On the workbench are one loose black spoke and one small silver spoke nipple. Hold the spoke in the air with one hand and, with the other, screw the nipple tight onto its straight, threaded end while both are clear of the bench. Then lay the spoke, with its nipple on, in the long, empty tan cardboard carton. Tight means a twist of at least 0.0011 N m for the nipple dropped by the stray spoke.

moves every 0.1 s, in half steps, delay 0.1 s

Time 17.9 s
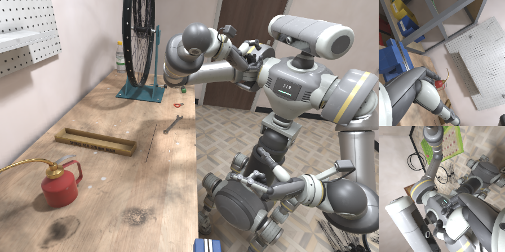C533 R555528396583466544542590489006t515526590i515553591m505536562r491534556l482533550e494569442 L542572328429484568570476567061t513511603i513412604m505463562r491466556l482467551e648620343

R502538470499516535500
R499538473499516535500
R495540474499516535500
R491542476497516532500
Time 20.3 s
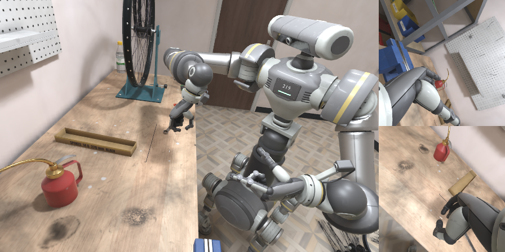C533 R506601394531595497405530491006t515526590i515553591m505536562r491534556l482533550e490559472 L542572328429484568570476567061t513511603i513412604m505463562r491466556l482467551e647620343

R467556571504494538500
R475556568503492533500
R485556552501494525500
R493556533501496515500
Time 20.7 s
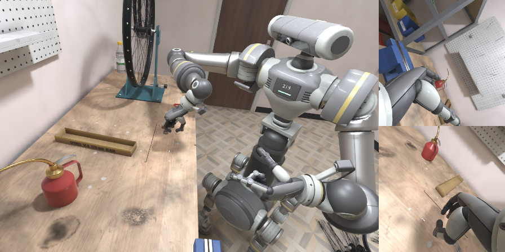C533 R498614409505600500401505487006t515526590i515553591m505536562r491534556l482533550e492563486 L542572328429484568570476567061t513511603i513412604m505463563r491466556l482467551e647620343

R497550516
R499536504502500502500
R500518498
hold
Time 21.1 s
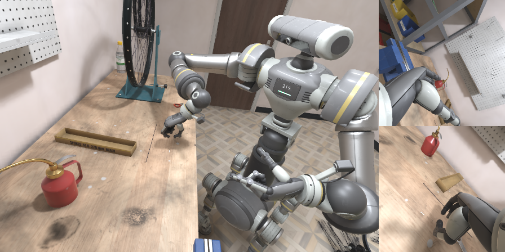C533 R497624412500600501401500486006t515526590i515553591m505536562r491534556l482533550e494567490 L542572328429484568570476567061t513511603i513412604m505463562r491466556l482467551e647620343

hold
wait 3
R501502496498502500500
R502504492498504500500
R500506490500506500500
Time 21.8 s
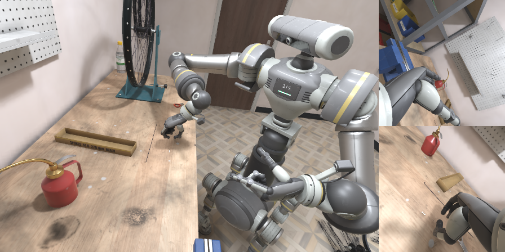C533 R498624412500600500401500486006t515526590i515553591m505536562r491534556l482533550e494568489 L542572328429484568570476567061t513511603i513412604m505463562r491466556l482467551e647620343

R500506490500506500500
R502506490500504500500e495498483
R502506490500504500500
R502504490500504500500
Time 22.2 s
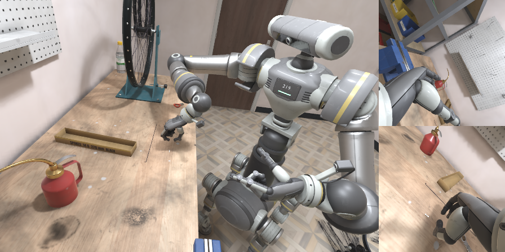C533 R498625410500600500400500490006t515526590i515553591m505536562r491534556l482533550e493569486 L542572328429484568570476567061t513511603i513412604m505463562r491466556l482467551e647620343

R502506490500506500500
R500506490500506500500
R500506490500504500500
R502506490500504500500
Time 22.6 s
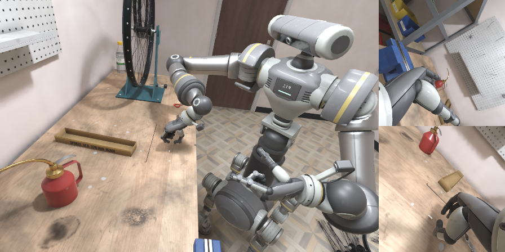C533 R498627407500600500400500494006t515526590i515553591m505536562r491534556l482533550e492570482 L542572328429484568570476567061t513511603i513412604m505463562r491466556l482467551e648620343

R502506490500506500500
R502506490500506500500
R500506492500504500500
R499506494500504500500
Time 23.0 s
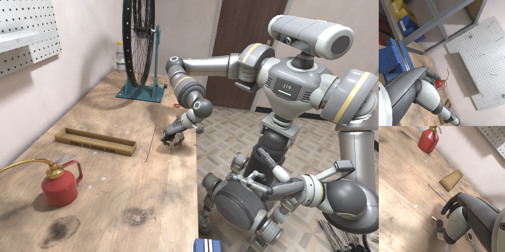C533 R499628405500600500400500498006t515526590i515553591m505536562r491534556l482533550e492571478 L542572328429484568570476567061t513511603i513412604m505463562r491466556l482467551e648620343

R501508496
R500510498
R500510500
R500510500
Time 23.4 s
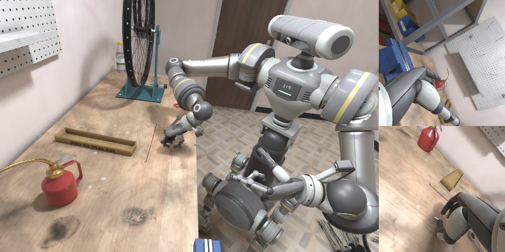C533 R499630404500600500400500500006t515526590i515553591m505536562r491534556l482533550e492572477 L542572328429484568570476567061t513511603i513412604m505463562r491466556l482467551e648620343

R500510500
R500510500
R498510502
R495510503
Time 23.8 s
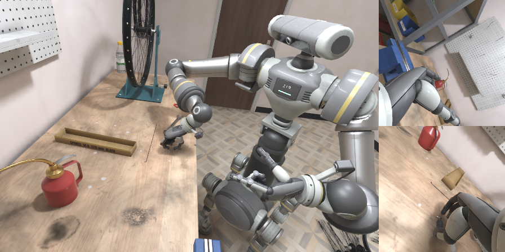C533 R499632404500600500400500500006t515526590i515553591m505536562r491534556l482533550e492573477 L542572328429484568570476567061t513511603i513412604m505463562r491466556l482467551e648620343

R495510505
R497510505
R497506504
R496504501
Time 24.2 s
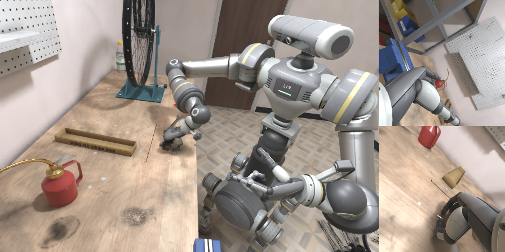C533 R498634405500600500400500500006t515526590i515553591m505536562r491534556l482533550e492574478 L542572328429484568570476567061t513511603i513412604m505463562r491466556l482467551e648620343

R496504501
R498506502
R498506502
R498504502
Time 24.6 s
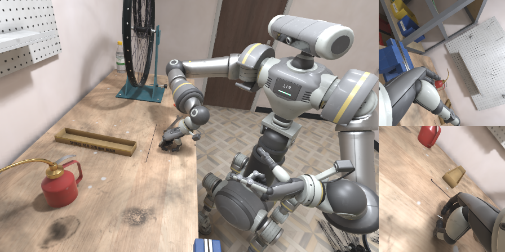C533 R497635405500600500400500500006t515526590i515553591m505536562r491534556l482533550e493574478 L542572328429484568570476567061t513511603i513412604m505463563r491466556l482467551e648620343

R497506504
R497508504i500501501
R500500500i499502501
hold
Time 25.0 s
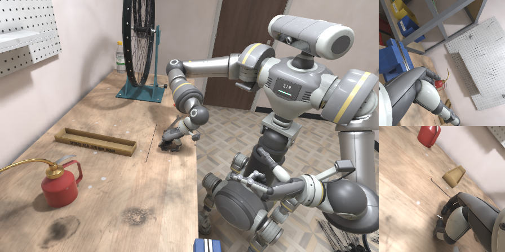C533 R497636406500600500400500500006t515526590i515552591m505536562r491534556l482533550e493574479 L542572328429484568570476567061t513511603i513412604m505463562r491466556l482467551e648620343

hold
Ri499502501
hold
Ri499502501
hold
Ri499502502
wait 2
R500502500
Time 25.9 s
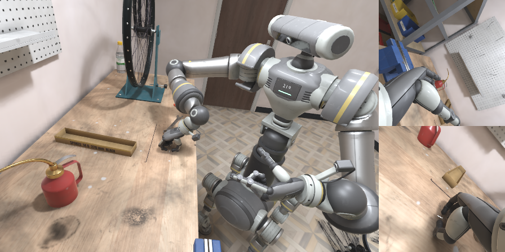C533 R497635405500600500400500500007t515525590i515553592m505536562r491534556l482533550e493574478 L542572328429484568570476567061t513511603i513412604m505463562r491466556l482467551e648620343

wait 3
Rt500501500i500499500
R502502498t500504500i501495500
R503502496
R503502496t500504500i501495500
Ri500495500
Ri500495500
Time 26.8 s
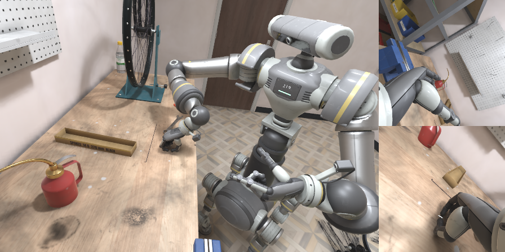C533 R497635405500600500400500500001t515529590i516548591m505536562r491534556l482533550e493574478 L542572328429484568570476567061t513511603i513412604m505463562r491466556l482467551e648620343

Rt499503500i500496500
R500502500t499503500i500497500
Rt500501500i500500501
R500504500t500501499i500498499m500500499r500500499l501500499
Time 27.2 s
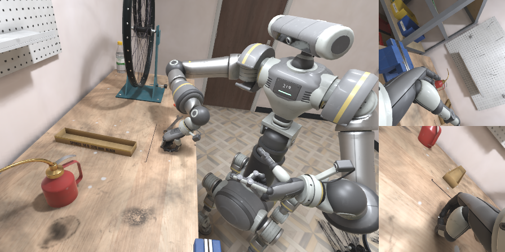C533 R497635405500600500400500500000t514532591i516544592m505536562r491534556l482533550e493574478 L542572328429484568570476567061t513511603i513412604m505463562r491466556l482467551e648620343

Rt501501499m500500498r500500498l501500498
Rr500500497
Rm500500498l500500498
hold
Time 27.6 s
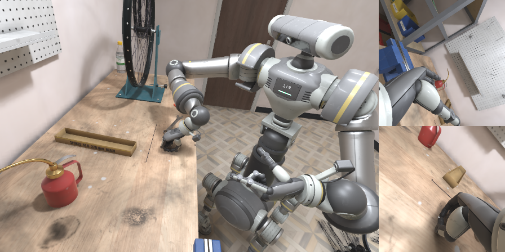C533 R497635405500600500400500500000t515532590i516544591m506536560r491534554l482533549e493574478 L542572328429484568570476567061t513511603i513412604m505463562r491466556l482467551e648620343

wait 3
R500502500
Rt500502499m500500499r500501499l500500499
hold
hold
R502492500 L491504512494502499500t500498501i500502501
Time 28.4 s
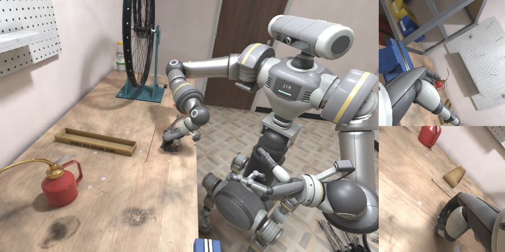C533 R497635405500600500400500500000t515532590i516544591m506536559r492534552l482533547e493574478 L542572328429484568570476567061t513511603i513412604m505463563r491466556l482467551e648620343

R502482500 L482508527486504499500t500495501i500506501
R498468500 L475512542478506499500t500492500i500509497
R498454500 L469516551472508498500t500490497i500510493
R498436500500498500500 L463518558468510495500t500490494i500509489
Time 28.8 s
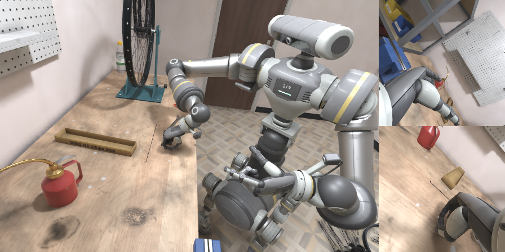C533 R497631405500600500400500500000t515532590i516544591m506536558r492534552l482533547e492573478 L538574334431492571572482567053t513507604i513419605m505463562r491466556l482467551e645620343

R496420497500496500500 L460520563466510495500i500509489
R489408492502490502500 L460520565466510497500i500509493
R481402484503484505500 L460520565466510497500i501510497
R475400481503480505500 L460520563466510497500t499505490i501510499
